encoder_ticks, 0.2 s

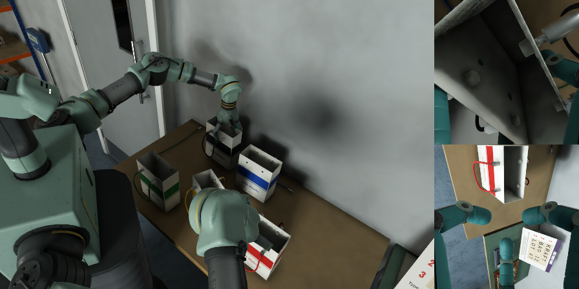R joints 116 59 -90 133 -114 91 -130, 439 -199 1219, 45 25 -86, 89 -6 45, 40, tips 0 -28 132, 24 14 132, -24 14 132. L joints 103 36 -122 63 -95 88 -161, 614 334 1026, 0 0 -100, -92 -39 0, 66, tips 0 49 146, 30 -23 145, -31 -20 144. Torso joints 454. Base. Camera 224 -480 1801, 29 67 -68, 94 -35 6
3373,2723,1028,3558,755,3080,567,40,0,-28,132,24,14,132,-24,14,132,3217,2454,664,2770,969,3044,222,66,0,49,146,30,-23,145,-31,-20,144,454,0,0,2048

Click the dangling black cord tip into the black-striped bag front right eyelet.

3373,2723,1028,3559,755,3080,567,40,0,-28,133,24,14,132,-25,14,132,3188,2453,670,2765,967,3017,233,51,0,38,145,30,-19,145,-29,-13,144,454,0,0,2048
